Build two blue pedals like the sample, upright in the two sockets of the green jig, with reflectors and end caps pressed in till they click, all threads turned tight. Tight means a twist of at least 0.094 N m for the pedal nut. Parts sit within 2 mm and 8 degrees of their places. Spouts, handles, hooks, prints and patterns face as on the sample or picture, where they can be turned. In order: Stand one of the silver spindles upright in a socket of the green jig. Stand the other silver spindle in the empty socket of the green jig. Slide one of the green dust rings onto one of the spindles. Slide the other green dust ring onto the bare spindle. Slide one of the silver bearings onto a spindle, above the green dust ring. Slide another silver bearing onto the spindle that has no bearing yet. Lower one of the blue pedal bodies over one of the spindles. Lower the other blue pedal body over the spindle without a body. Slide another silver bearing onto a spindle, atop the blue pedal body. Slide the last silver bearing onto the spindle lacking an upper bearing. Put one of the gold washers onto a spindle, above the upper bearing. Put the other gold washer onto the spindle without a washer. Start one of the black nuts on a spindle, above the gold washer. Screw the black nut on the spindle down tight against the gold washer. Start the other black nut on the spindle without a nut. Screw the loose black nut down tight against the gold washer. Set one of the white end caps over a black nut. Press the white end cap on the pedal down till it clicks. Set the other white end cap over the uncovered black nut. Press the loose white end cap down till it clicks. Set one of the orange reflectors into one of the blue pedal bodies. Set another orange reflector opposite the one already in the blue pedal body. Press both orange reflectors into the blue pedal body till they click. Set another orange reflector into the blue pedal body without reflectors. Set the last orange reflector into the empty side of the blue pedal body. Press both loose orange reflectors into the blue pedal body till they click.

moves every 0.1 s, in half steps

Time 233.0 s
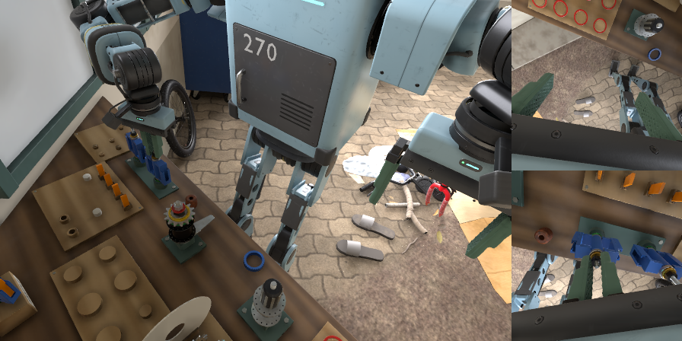C544 R450623388500600500409500542012e406571451 L560571306500600500422500562110e635516324

R500500500498614500500
R500500500500614500500
R500500500500614500500e508518502
R500500500500612500500
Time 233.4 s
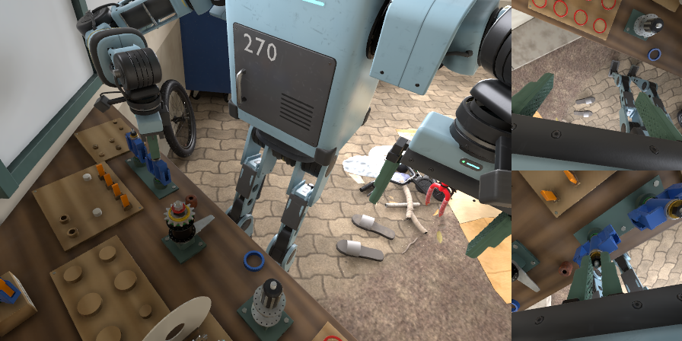C544 R450623388500600500461500592012e408575452 L560571306500600500422500562110e635516325

R500500500500608500500
R500500500500592500500
R498500500498568500510
R498500500498538500509
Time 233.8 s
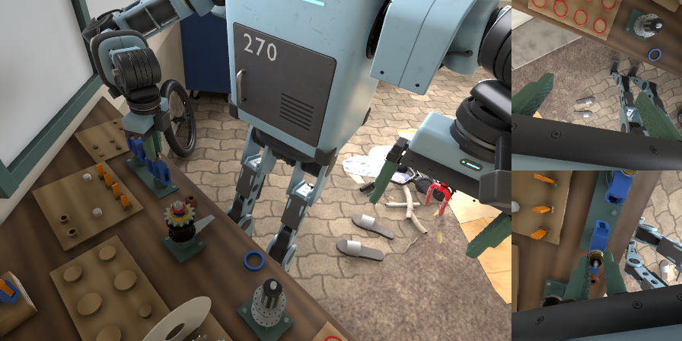C544 R450623388500600500530500595022e410580453 L560571306500600500422500562110e635516325

hold
hold
hold
hold
R500500500500454500500e492484496
